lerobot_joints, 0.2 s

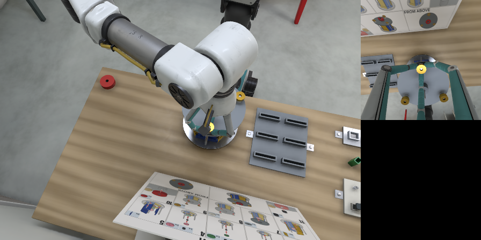R joints 94 18 -80 85 -92 100 6, 533 44 147, 0 0 -100, -49 -87 0, 21, tips 0 -16 198, 17 7 199, -13 9 199. Torso joints 293. Camera 782 75 738, -37 -17 -91, -35 94 -3
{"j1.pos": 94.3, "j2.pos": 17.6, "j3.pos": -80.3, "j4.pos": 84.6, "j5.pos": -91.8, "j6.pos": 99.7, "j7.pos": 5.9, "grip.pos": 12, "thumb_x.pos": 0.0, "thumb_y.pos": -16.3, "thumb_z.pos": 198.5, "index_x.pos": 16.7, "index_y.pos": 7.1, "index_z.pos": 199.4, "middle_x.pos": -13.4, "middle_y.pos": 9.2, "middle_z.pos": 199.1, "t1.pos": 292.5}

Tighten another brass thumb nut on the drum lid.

{"j1.pos": 94.1, "j2.pos": 17.9, "j3.pos": -80.0, "j4.pos": 84.8, "j5.pos": -91.9, "j6.pos": 99.7, "j7.pos": 24.9, "grip.pos": 3, "thumb_x.pos": 0.0, "thumb_y.pos": -3.1, "thumb_z.pos": 194.1, "index_x.pos": -6.1, "index_y.pos": -0.9, "index_z.pos": 191.2, "middle_x.pos": 2.5, "middle_y.pos": -6.0, "middle_z.pos": 191.8, "t1.pos": 292.6}
